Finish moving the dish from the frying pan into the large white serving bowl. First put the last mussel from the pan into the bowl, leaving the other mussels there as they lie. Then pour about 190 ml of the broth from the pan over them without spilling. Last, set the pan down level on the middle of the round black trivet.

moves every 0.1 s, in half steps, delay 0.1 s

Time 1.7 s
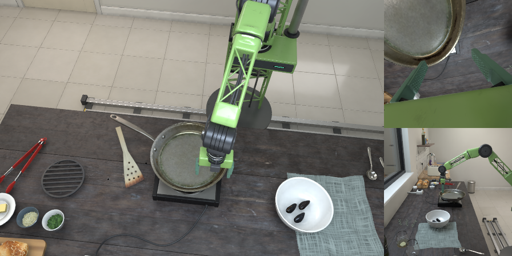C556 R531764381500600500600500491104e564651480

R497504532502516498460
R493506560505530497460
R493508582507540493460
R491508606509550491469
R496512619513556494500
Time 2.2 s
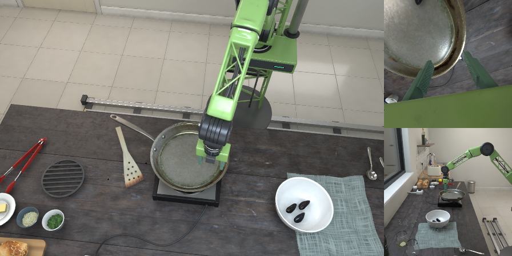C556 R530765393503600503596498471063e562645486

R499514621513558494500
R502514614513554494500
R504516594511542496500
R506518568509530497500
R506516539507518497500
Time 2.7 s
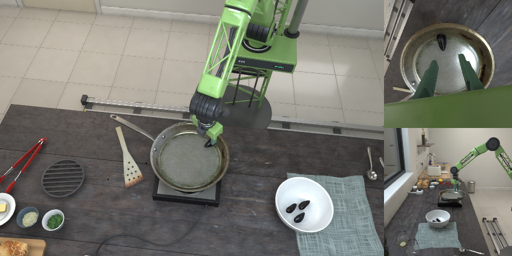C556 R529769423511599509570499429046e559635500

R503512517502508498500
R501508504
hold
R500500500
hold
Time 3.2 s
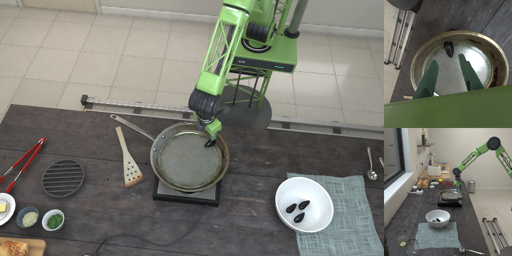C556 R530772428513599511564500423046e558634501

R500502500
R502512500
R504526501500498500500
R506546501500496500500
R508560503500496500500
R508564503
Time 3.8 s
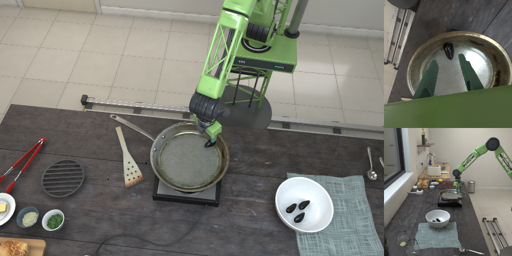C556 R531778428513599511565500424046e557636499

R507558505500498500500
R505548505
R505536505
R504522503
R502512502
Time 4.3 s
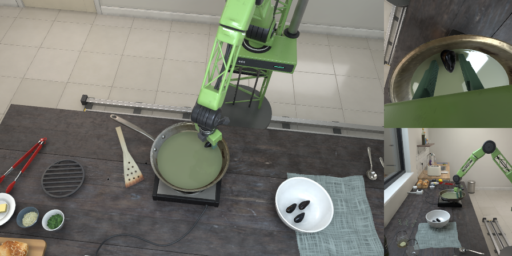C556 R533792430513598511566500425046e555643492

R500506500
hold
R500500500
hold
hold
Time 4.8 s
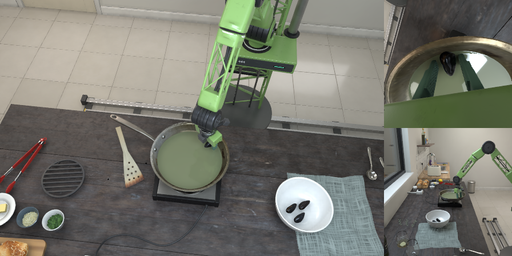C556 R533794430513599511566500425046e555643491

hold
R500502500500500500462
R500504500
hold
hold
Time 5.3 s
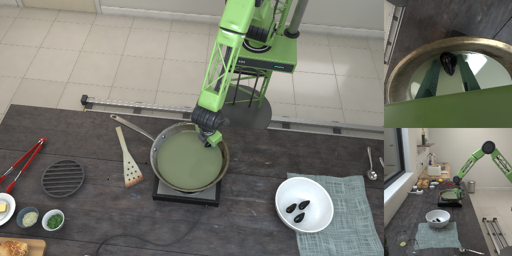C556 R533794430513599511566500425034e555643491

hold
hold
hold
R498490500
R496478497
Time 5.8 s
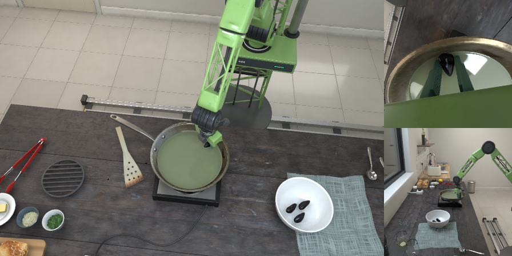C556 R533794430513599511566500425028e555644491

R495460495
R495448493
R496434487
R503430478
R518440462498502500500
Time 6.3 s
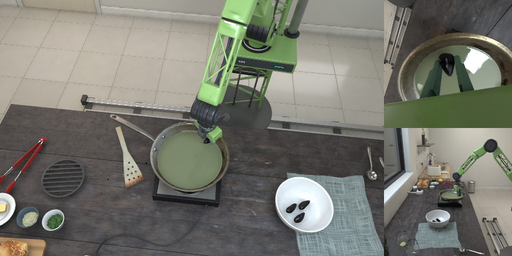C556 R532783428513599511566500425028e557639496

R537456447496502499500
R558472428494500499500
R574486416492500499500
R582498414492500499500
R588500415492502499500
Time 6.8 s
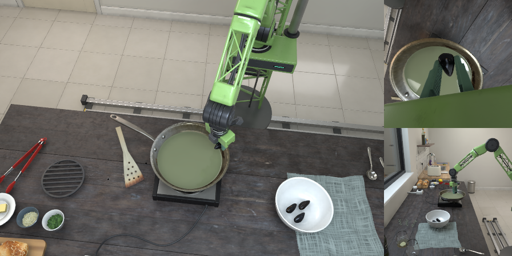C556 R544772412513599507566497425028e565638493

R592504415492502499500
R596506420490502496500
R599506424490502496500
R600508429492500497500
R604512431492500497500
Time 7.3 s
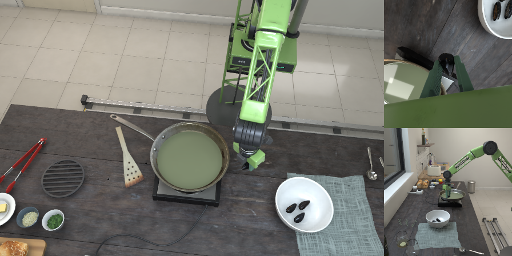C556 R569772390515599500564490424028e579644483

R605512436493502495500
R607512440493502495500
R608516442493500495500
R612516447493500495500
R611520451493500495500
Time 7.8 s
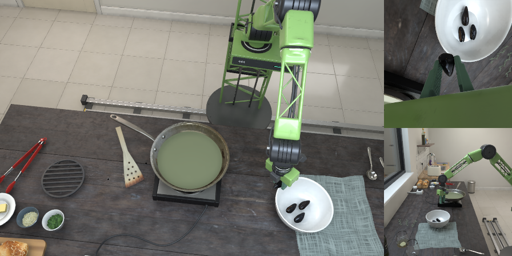C556 R596775375518598495563485424028e594651474

R606522456493502495500
R597526463495502495500
R577528472497500495500
R556526480496500497500
R532520489
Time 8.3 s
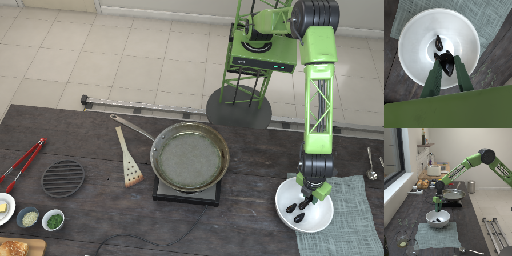C556 R626782363522597490562478425028e608659467

R515514494
hold
hold
hold
R500500500
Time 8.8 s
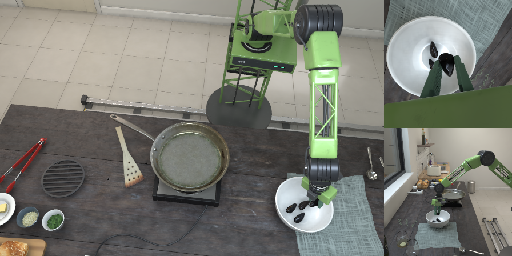C556 R631785361523597489562477425028e610661465

R500502500
R502512498
R505526497
R507548493498500500500
R509562491
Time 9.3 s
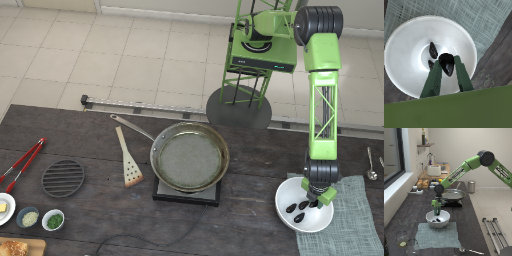C556 R631788361523597489562477425028e611663464

R512566490
R511562492
R509550493
R509536495
R507522497
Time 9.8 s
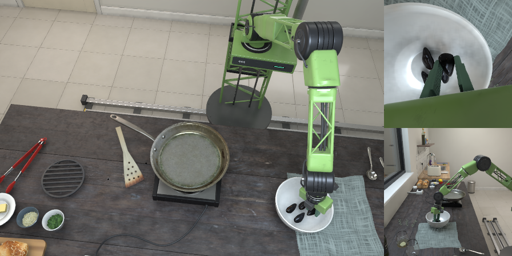C556 R634804359523597488562476425028e613672457

R502512498
R500504500
hold
hold
R500500500500500500513
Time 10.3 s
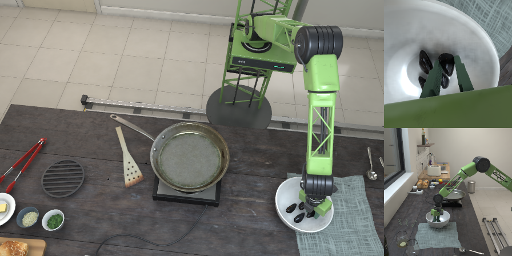C556 R635808358523597488562476425028e613674455

hold
hold
hold
R498490502
R495476503
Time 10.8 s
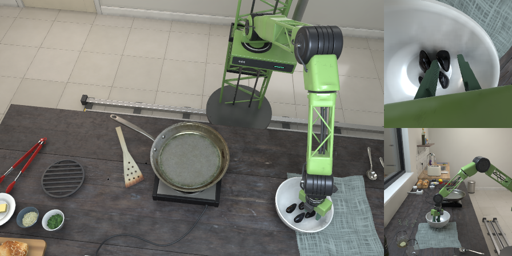C556 R635808358523597488562476425041e613674455

R489450506
R482426509
R478410511
R478404511
R482404509
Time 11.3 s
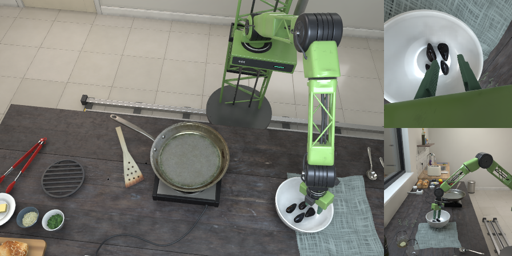C556 R632795360523597488562476425041e611665462

R489398506
R495410503
R500434502
R500462500
R500486500
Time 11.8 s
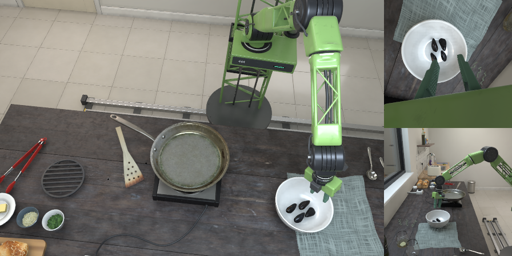C556 R628768362523597488562476425041e609653471

hold
hold
hold
hold
B500497501
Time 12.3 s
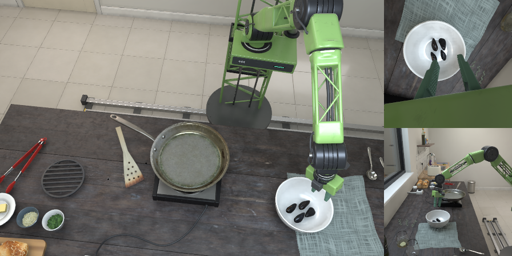C556 R628766362523597488562476425041e609653472

B500492502
B501487504
B502481506
B502476508
B502470509
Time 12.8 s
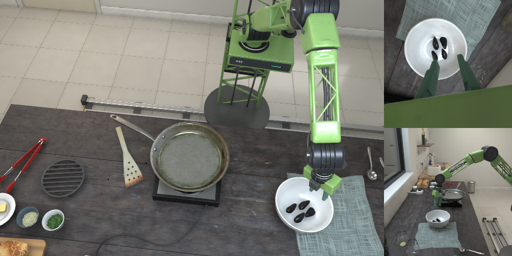C556 R626767362523597488563476426041e605653473

B501465510
B501461512
B502456513
B502452515
B501448516
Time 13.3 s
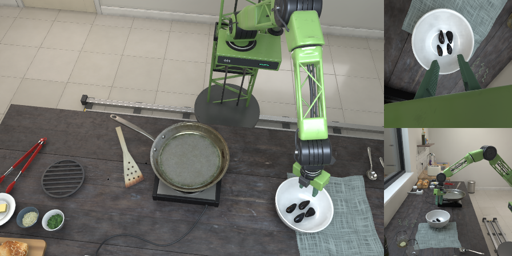C556 R617766366523597489566476429041e591653475

B500444517
B500441518
B499438518
B498436519
R500498500 B497434520
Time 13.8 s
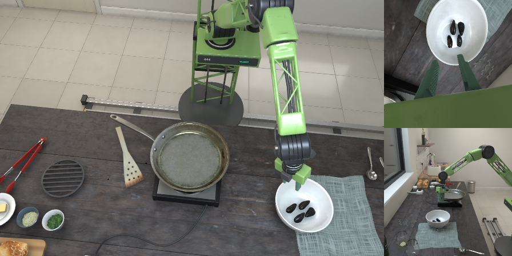C556 R604766371524597491570476432041e570653479

B496432521
B495431521
B493430521
B492430521
B491430521
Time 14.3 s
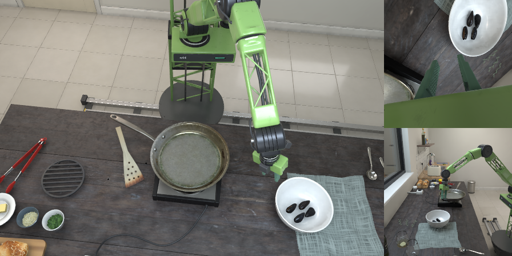C556 R584766380525597493575476439041e543653485

B490432521
B490433520
B489435520
B488437519
B488440518
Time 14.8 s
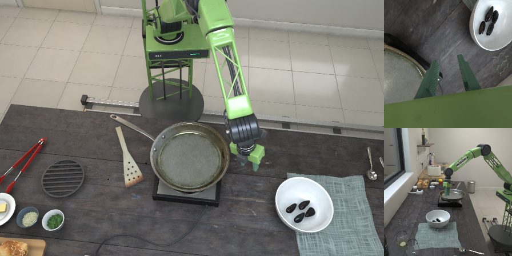C556 R566767390525597495580476445041e517653491

B487443518
B487447517
B488450516
B488454514
B488459513
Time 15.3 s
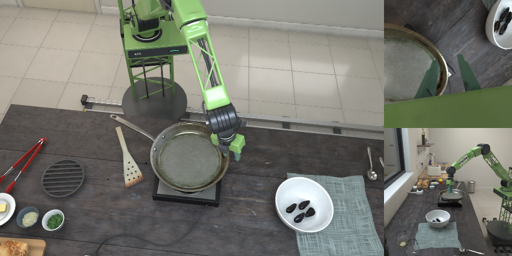C556 R551766399526597496583476450041e494653497

B489464511
B491468510
B492473509
B493478507
B495483505
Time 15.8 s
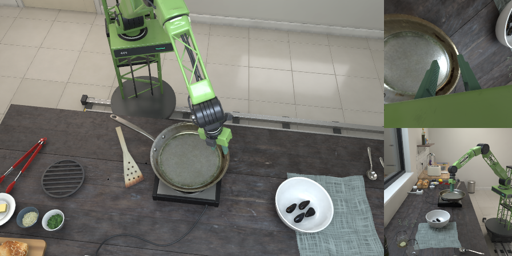C556 R539766406526597497585476454041e480653502

B496488504
B497494502
hold
hold
R491496509501496504540
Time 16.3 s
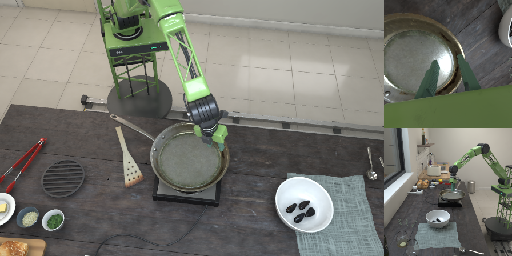C556 R537766409526597498586476455041e476653503

R477488521502488510540
R460482534505480517540
R444482548508472524540
R426482561511464530537
R413482567514458537500
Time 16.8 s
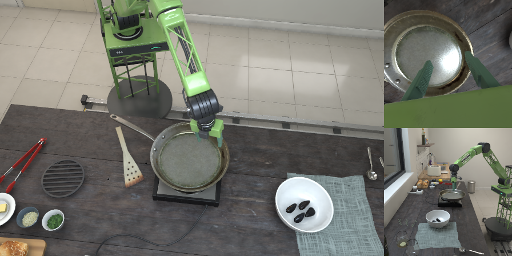C556 R528763416514599504594488467081e474649506

R406484568516454537500
R405486566516454537500
R403484564518456537500
R404482560521456536500
R404482556523454536500
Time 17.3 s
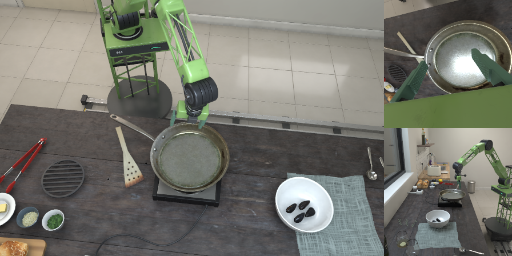C556 R503759433477596515597522508104e473642514

R405478550523454536500
R410474547525456534500
R413474541525456534500
R416474535525456534500
R418472532527458535500
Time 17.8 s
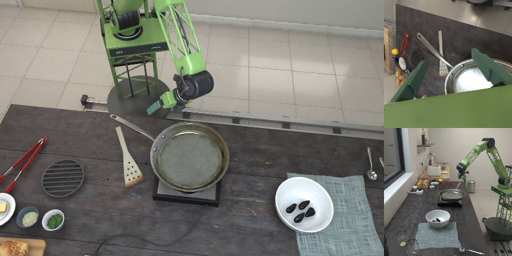C556 R480754445445582517577541548104e471636520

R423472526527458535500
R430472521527458535500
R434472518529458533500
R439476513529458533500
R446478508529458535500
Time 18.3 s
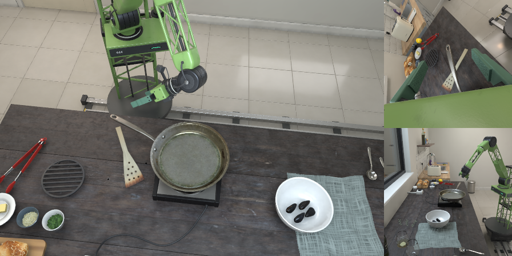C556 R458745453417555504532542585104e470633525

R453482505529458535500
R460488500529460533500
R468490499529460533500
R476496496529460535500
R483502493527460535500
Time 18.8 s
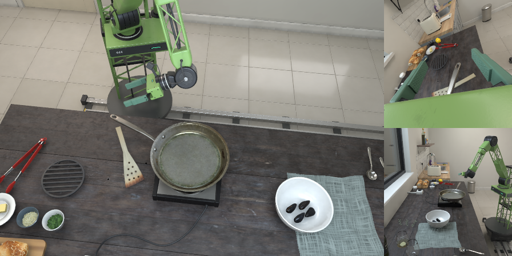C556 R445741453406529480486519597104e471631527

R489510492527460533500
R497516493527458533500
R505524493527458533500
R513532492527460533500
R519542495525460534500
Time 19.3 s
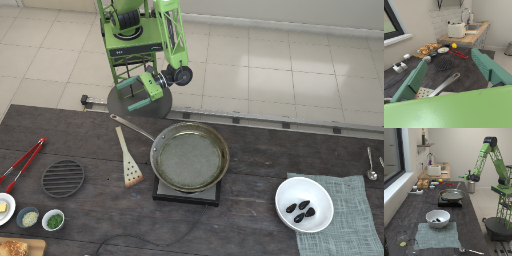C556 R443744451414508449449484584104e474634525

R527554498523458534500
R532568501523458532500
R536576506522458530500
R536582506520462527500
R532582503517468523500
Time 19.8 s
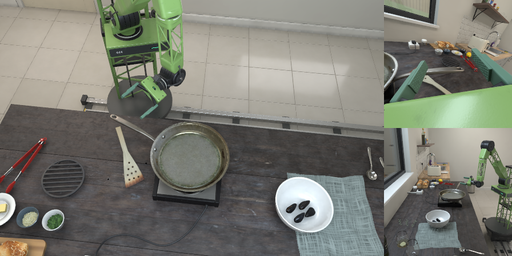C556 R451760451439499420432449553104e482646514

R523568497512476516500
R511550494506484511500
R501526492503492507500
R497512491502496502500
hold
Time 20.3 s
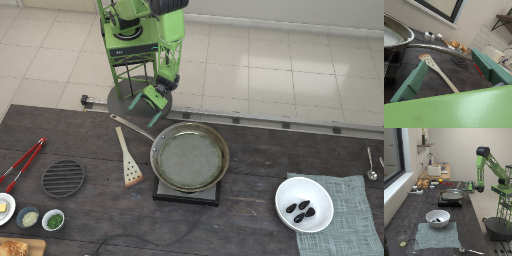C556 R456776451456500410432435533104e487661501

hold
hold
hold
R495500491
R491500480
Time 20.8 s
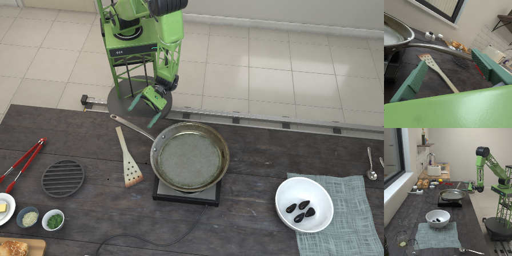C556 R456776450457500410431435533104e487661500

R485500469
R480498460
R477498454
R477500452
R477500454
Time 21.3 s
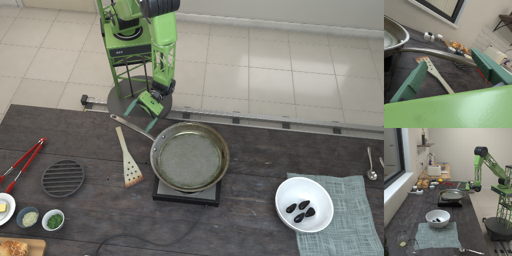C556 R452776442457500410431435533104e479661497

R478500458
R485500469
R491500480
R496500489
hold
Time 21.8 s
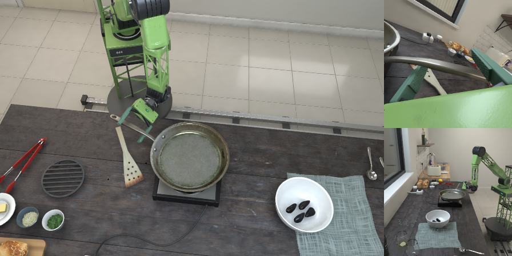C556 R447776431457500410432435533104e472661494

hold
hold
R500500500500500500460
R500500500500500500460
R500500500500500500460
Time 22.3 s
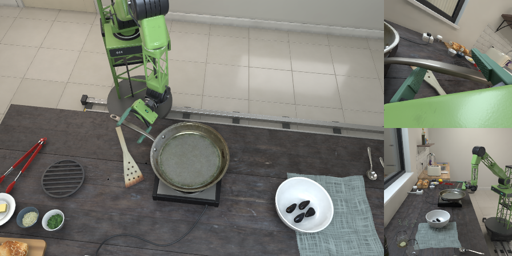C556 R447776431457500410431435533104e472661493

R500500500500500500460
hold
hold
R500500500500500500495
hold
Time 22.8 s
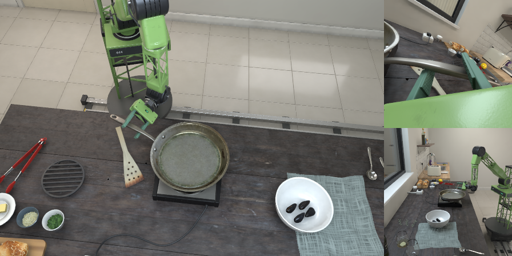C556 R446776431457500410432435533059e472661493

hold
hold
R500498500499500496500
R500496500497500493500
R500490500495500491500
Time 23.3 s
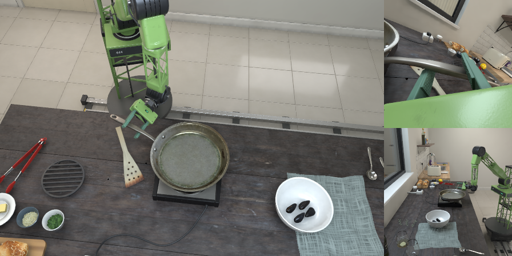C556 R446776431457500410432434532058e471661494

R500484500492500487500
R500476502491500482500
R500466500487500478500
R500450500
R500440500484500471500
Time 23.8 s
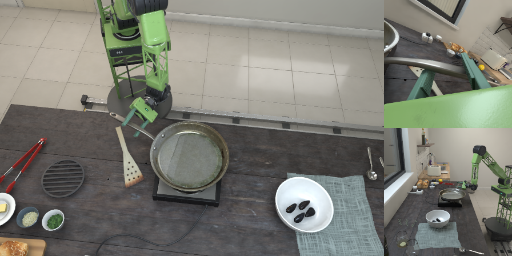C556 R447773431457500410434432531058e470657496

R500428502482500461500
R500432500480500458500
R498448502482500463500
R498470500
hold
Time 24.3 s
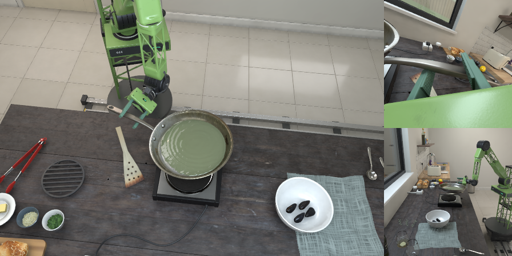C556 R447758431457500409427441534058e465644508

hold
hold
R500492502
hold
hold
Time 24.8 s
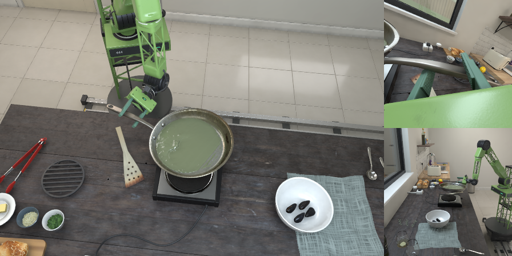C556 R446756431458500409427441534058e465643509

hold
hold
R503492492
R511494481489500480500
R525494468489496480500
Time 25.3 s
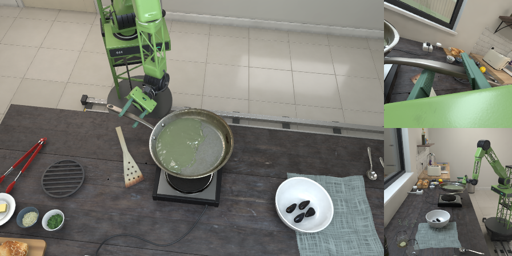C556 R447756430457500409427441534058e465643509

R535490455489490478500
R544488438489488478500
R552488425489488478500
R559490418489486480500
R566488415489484480500
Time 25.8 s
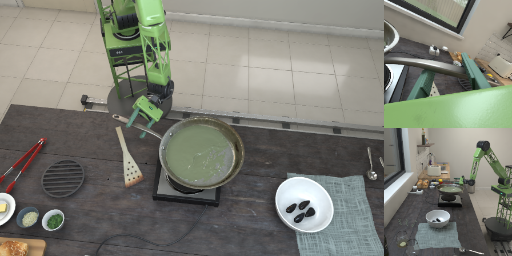C556 R457756416464500407427437528058e467645507

R566490413491484478500
R566488415493486479500
R568488417493486479500
R570488418492484476500
R570486418494482477500
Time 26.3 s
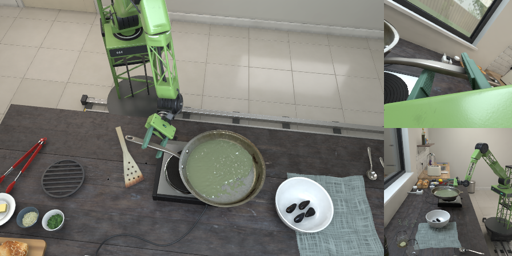C556 R476755393477499403428433518058e470652501

R568486417493484479500
R569488420495486479500
R572490418495486479500
R573486420496482477500
R573486422496482475500
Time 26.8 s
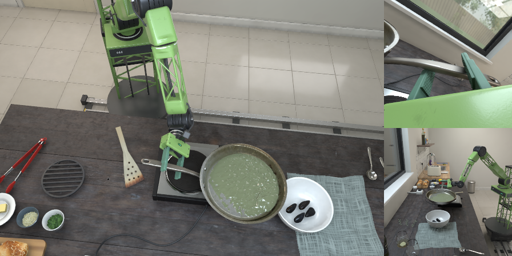C556 R495754370490498401430429509058e475661495

R568486426496486477500
R566488429497488479500
R558490440499486478500
R546486455500488474500
R529486468498494471500
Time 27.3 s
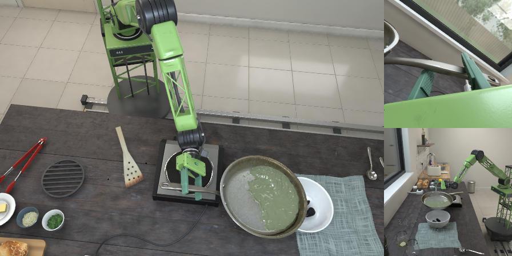C556 R512753352503497400433426500058e478672488

R517488480498498475500
R511492492
hold
hold
hold
